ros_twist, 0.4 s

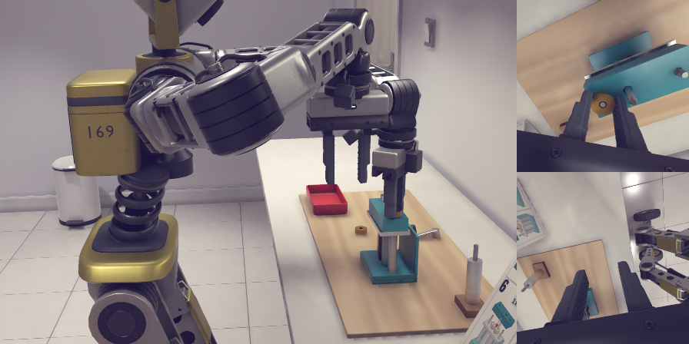R 317 -266 294, 0 0 -100, -100 0 0, 37. L 449 -54 158, 0 0 -100, 59 81 0, 26. Base. Camera 140 -1178 581, 5 96 -29, 100 -6 -3

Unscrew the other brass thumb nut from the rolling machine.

right_twist: {linear: {x: 0.000, y: 0.000, z: 0.000}, angular: {x: 0.00, y: 0.00, z: 0.00}}
right_gripper: {position: 0.037}
left_twist: {linear: {x: 0.000, y: 0.000, z: 0.000}, angular: {x: 0.02, y: 0.00, z: 2.20}}
left_gripper: {position: 0.000}
cmd_vel: {linear: {x: 0.000, y: 0.000}, angular: {z: 0.000}}
